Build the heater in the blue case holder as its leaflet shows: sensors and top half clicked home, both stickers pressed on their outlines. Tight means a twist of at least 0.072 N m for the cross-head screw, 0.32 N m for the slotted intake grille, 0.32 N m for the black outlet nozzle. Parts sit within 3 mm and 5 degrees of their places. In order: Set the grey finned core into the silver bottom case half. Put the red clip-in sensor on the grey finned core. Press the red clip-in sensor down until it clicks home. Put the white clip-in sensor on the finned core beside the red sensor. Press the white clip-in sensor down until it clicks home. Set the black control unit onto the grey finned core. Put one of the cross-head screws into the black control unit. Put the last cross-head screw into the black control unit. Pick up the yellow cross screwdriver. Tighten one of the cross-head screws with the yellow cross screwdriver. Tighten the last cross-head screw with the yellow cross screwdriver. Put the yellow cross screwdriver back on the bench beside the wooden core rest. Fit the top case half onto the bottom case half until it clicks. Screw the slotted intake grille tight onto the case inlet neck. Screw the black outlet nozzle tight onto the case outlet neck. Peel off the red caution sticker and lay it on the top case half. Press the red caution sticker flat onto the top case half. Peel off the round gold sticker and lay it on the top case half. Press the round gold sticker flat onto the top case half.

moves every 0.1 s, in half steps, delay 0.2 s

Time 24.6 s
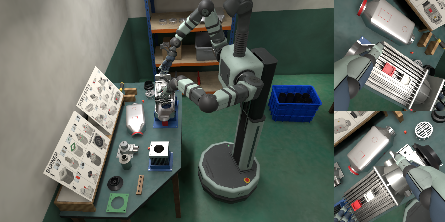C543 R482730581481546413466580549024t547587563i522619582m503629586r485621583e546636598 L480735556490517598542411520024t547413563i522380582m503372586r485380584e534693458

R509524457m504472520r503484514 L516502546i500513512
R509516457i501492508 L515494544i500513512m503527519r503515512
R509510457m504472520 L516486543i500514512
R509504457 L515482544r503515513
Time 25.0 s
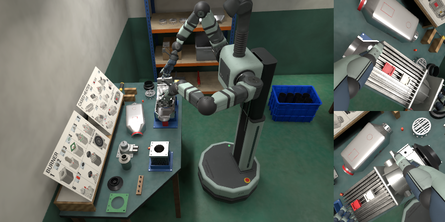C543 R483738581481546413467580550024t547587563i522619582m503629586r485621582e540638599 L481743557490517598542411520025t547413563i522379582m503371585r485379583e533697459

R508500455i500493507m503473520r502484514 L515478544m504527520
R505498455 L514474543522512505500i501513512
Ri500493507r502484514 Lr503515513
Rm504473520r502484513
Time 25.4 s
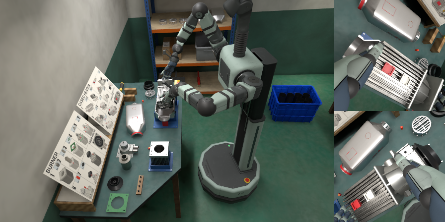C543 R484740581481546413466580550025t547587563i523620582m504629585r485622582e538639599 L481745557490517598542411520025t547413563i522379581m503371585r485379582e533698459

Lm504528521r503515513
Ri500493507 L515468544
R508490458480492503500 L514470543i500514513
R508498458478492505500r502484514 L512476547521512507500m503529521
